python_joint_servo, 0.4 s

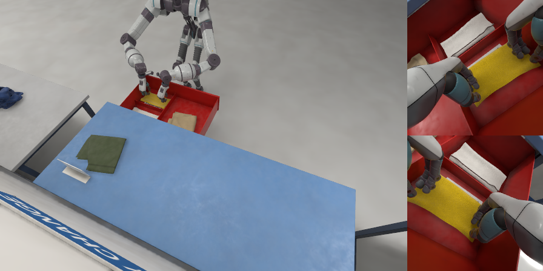R joints 85 30 -66 90 46 -83 51, 752 -70 662, -38 -1 -93, 93 2 -38, 15, tips 21 40 154, 30 75 155, 6 76 155. L joints 79 33 -57 89 50 -80 38, 758 117 662, -39 -4 -92, -91 15 38, 12, tips 21 -42 153, 30 -74 155, 6 -74 155. Torso joints 361. Base. Camera 1807 978 2011, -49 -22 -84, -39 92 -2
right.servo_j([1.477, 0.522, -1.153, 1.571, 0.808, -1.457, 0.898])
right.gripper.move(0.015)
right.move_thumb(0.021, 0.040, 0.154)
right.move_index(0.030, 0.075, 0.155)
right.move_middle(0.006, 0.076, 0.155)
left.servo_j([1.382, 0.582, -0.991, 1.561, 0.877, -1.391, 0.664])
left.gripper.move(0.012)
left.move_thumb(0.021, -0.042, 0.153)
left.move_index(0.030, -0.074, 0.155)
left.move_middle(0.006, -0.074, 0.155)
torso.move(0.361)
base.move(0.000, 0.000, 0.000)

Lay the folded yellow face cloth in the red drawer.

right.servo_j([1.482, 0.528, -1.148, 1.591, 0.815, -1.475, 0.905])
right.gripper.move(0.028)
right.move_thumb(0.021, 0.033, 0.154)
right.move_index(0.030, 0.083, 0.155)
right.move_middle(0.006, 0.083, 0.154)
left.servo_j([1.395, 0.593, -1.000, 1.578, 0.891, -1.401, 0.676])
left.gripper.move(0.026)
left.move_thumb(0.021, -0.033, 0.153)
left.move_index(0.030, -0.083, 0.155)
left.move_middle(0.006, -0.083, 0.155)
torso.move(0.362)
